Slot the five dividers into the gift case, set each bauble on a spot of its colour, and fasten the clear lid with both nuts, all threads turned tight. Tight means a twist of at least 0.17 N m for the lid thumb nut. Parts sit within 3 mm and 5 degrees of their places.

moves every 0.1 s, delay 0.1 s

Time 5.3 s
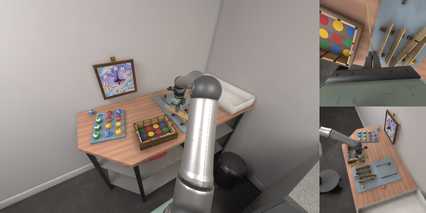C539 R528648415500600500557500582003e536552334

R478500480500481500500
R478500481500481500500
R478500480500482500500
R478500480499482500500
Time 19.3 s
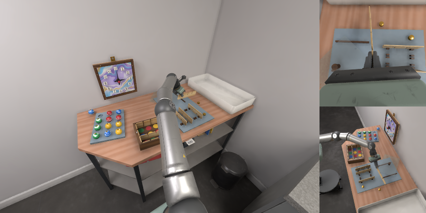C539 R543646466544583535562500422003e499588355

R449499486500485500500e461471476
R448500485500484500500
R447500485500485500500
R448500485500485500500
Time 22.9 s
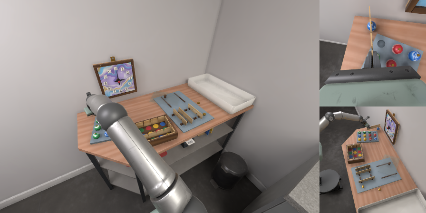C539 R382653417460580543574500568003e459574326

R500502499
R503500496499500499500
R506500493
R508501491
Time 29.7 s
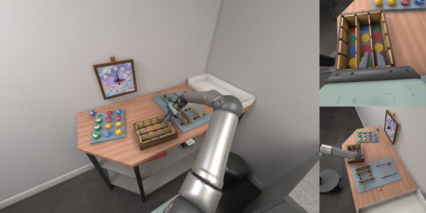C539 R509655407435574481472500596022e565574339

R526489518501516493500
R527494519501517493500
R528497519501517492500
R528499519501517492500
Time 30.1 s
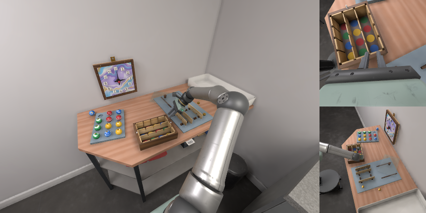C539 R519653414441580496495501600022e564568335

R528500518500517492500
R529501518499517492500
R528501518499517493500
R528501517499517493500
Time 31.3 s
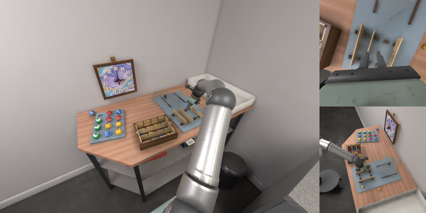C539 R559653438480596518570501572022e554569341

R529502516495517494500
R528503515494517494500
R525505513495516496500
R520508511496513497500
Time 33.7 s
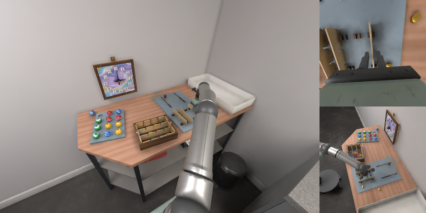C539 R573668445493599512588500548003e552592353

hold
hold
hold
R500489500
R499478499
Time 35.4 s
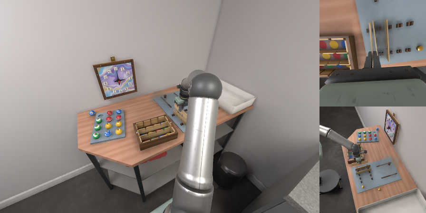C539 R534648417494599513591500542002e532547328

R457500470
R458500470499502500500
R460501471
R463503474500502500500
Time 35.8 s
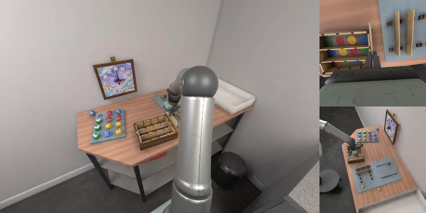C539 R515648404495599513592500538002e523540320

R473505481
R484506489
R494508495
R498509498
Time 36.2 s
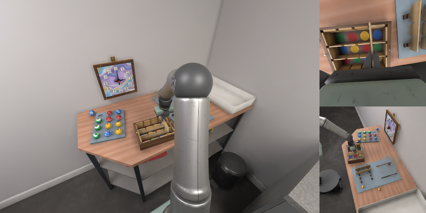C539 R504651397495599513593500537002e519538318

R500506500
hold
R500500500500501500500
hold
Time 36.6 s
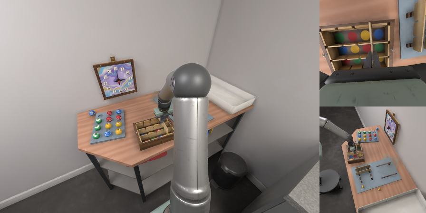C539 R504653397495599513593500536002e519539319

hold
hold
hold
R500505501
R500511501
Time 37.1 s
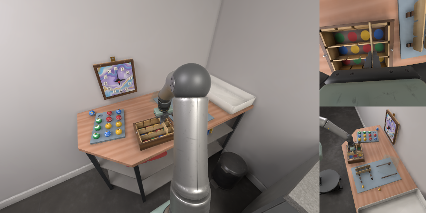C539 R504654397495599513593500536002e519539319

R500516500
R500518499e503507510
R500521500
R500522500
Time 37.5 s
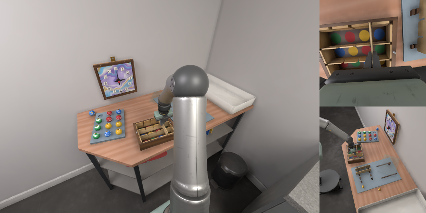C539 R504661397495599513593500536002e520542324

R500518500
R500512500
R500506500
R500502500
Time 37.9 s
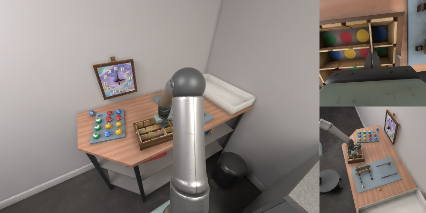C539 R504667397495599513593500536002e519545327

hold
hold
R500500500500500500519
hold
hold
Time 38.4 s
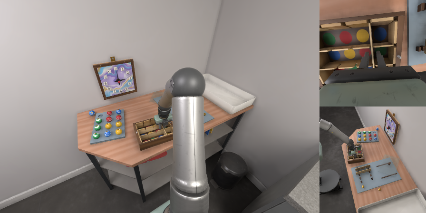C539 R504667397495599513593500536021e519545327

hold
R500498500
R500490500
R501481501
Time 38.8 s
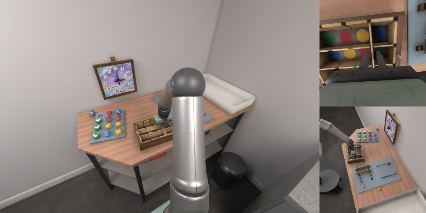C539 R504666397495599513593500536021e519544326

R503477502
R507479505499499500500
R518483513498498499500
R529487522498498499500
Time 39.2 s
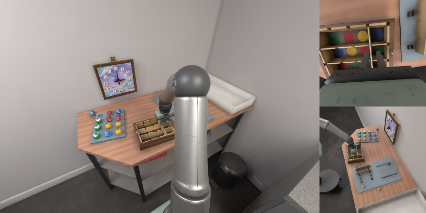C539 R509656400495599512593500537021e522542323

R536492528497497499500
R540496530497497499500
R541500531497497498500
R541500531497497498500
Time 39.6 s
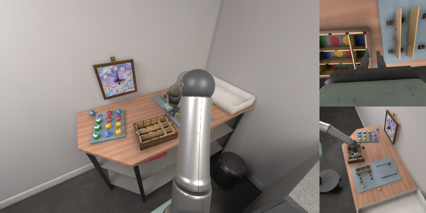C539 R525654413497600507591500542021e529549331

R541500531497497498500
R542501530497497498500
R539503529497497498500
R534504526498497499500
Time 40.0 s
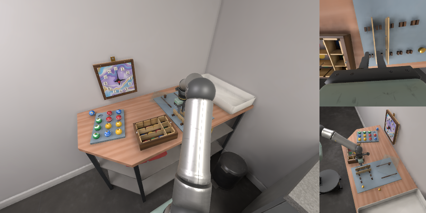C539 R543654426499600501589500546021e536561342

R524505519499498499500
R514506511499499499500
R506508505
R503509502
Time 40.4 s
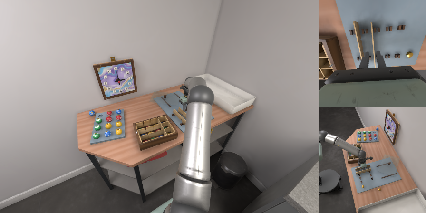C539 R551657431500600499588501548021e539570347

R500506500
hold
hold
hold
hold
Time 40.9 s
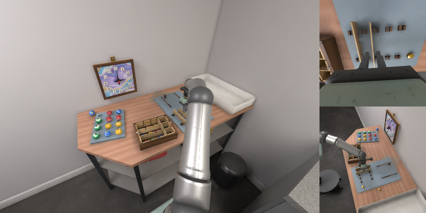C539 R551659432500600500588500548021e539570347

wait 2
R501509499
R501519498
R501522498
R501517499
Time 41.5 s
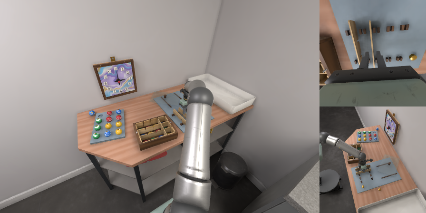C539 R551666431500600500588500548021e539572348

R501510499
R500504500
hold
R500499500500500500478
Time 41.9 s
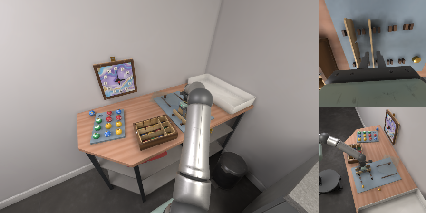C539 R551668431500600500588500548020e540573349

hold
R500500500
hold
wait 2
R500490500
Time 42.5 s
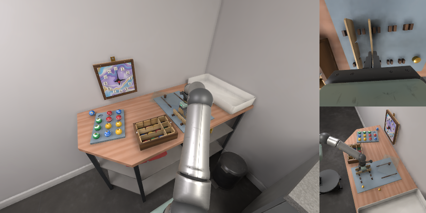C539 R551668431500600500588500548002e540573349

R499478500
R495468497
R489465492500501500500
R479468486
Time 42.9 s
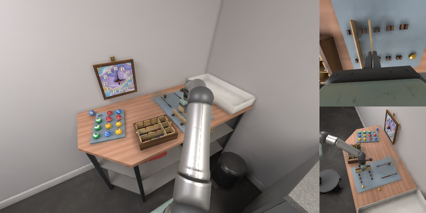C539 R549655429500600500588500547002e538566345

R469476480500502500500
R462485475500502500500
R458492472499502500500
R457497471499503500500
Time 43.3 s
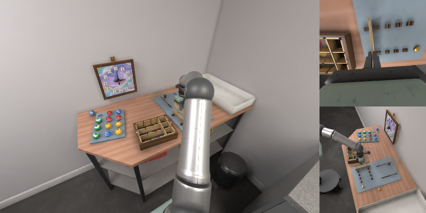C539 R533648419500600500590500545002e530553336

R456499471500503500500
R456500470500503501500
R457500471e486485482
R457500471499502500500e486487483
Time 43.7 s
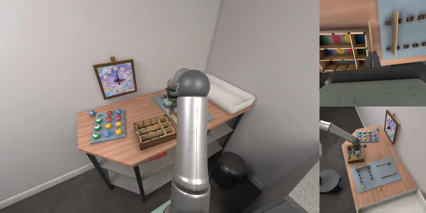C539 R516648408500600500591500541002e522545327

R457500471500503500500
R458502473500503500500
R463503476
R474505482499501500500
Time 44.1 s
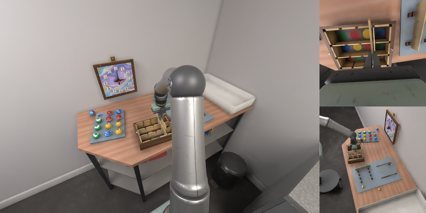C539 R497648395500600500593500538002e515540321

R484506490
R493508496500501501500
R498509499
R500506500
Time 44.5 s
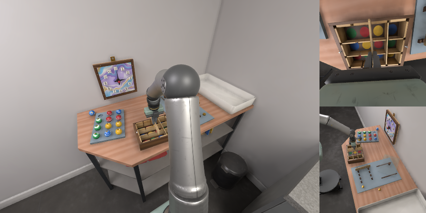C539 R491652391500600500593500536002e513540321

hold
hold
hold
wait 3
R500507500
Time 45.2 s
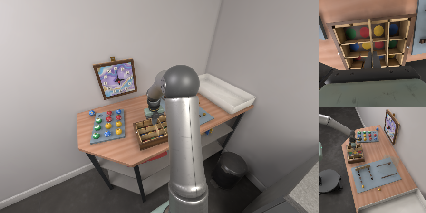C539 R491652391500600500593500536002e513541321

R500516500
R500524500
R500528501
R500528502
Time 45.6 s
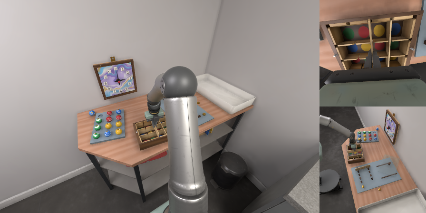C539 R492663391500600499593501536003e512544325

R500519501
R500511500
hold
hold
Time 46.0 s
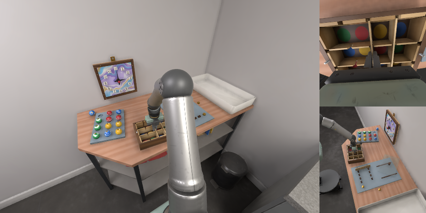C539 R492667391500600499593500536002e512546328

R500500500501500500519
hold
hold
R500500501500500500500
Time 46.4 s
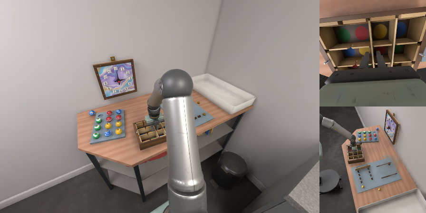C539 R492667391500600500593500536021e511546328

R500498501
R500490500
R500481500
R503478502
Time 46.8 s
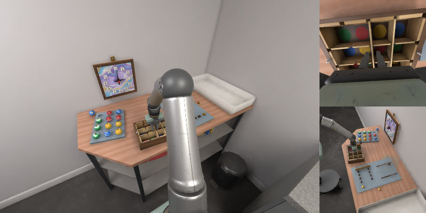C539 R491662391500600500593500536021e512544326

R508479506500499500500
R519483514500498500500
R530488522500498500500
R538493528500498500500
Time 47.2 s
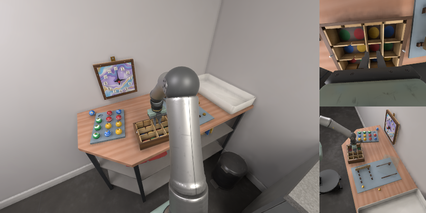C539 R502654399500600500592500539021e516543325

R541496531500497500500
R542499532500497500500
R542501531500497500500
R541501531500497500500
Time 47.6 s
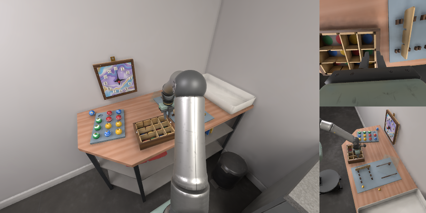C539 R520654413500600500590501543021e524550333

R541500531500497500500
R540502529500497500500
R536503526501497499500
R526505519501498499500
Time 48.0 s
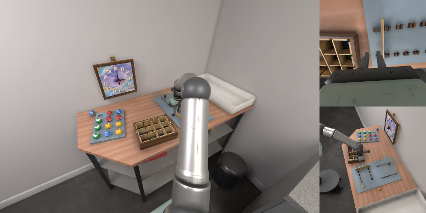C539 R537655425500600500588500547021e532560341

R515507512
R506508506
R502509502500500500500
R500506500
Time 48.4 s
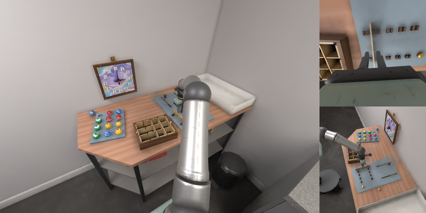C539 R539658427500600500588500547021e534564344

hold
hold
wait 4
R500509500
R500519500
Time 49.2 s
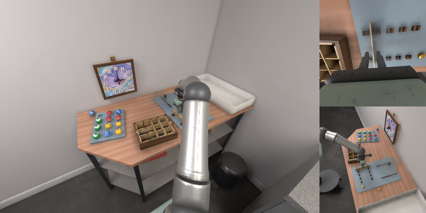C539 R539659427500600500588500547021e534565344

R500522500
R500518500
R500510500
hold
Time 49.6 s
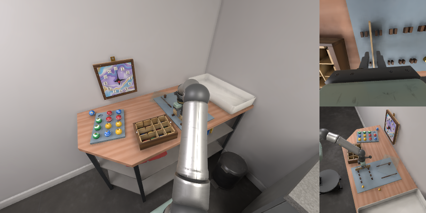C539 R539668427500600500588500547021e534568346

hold
R500500500500500500478
hold
hold
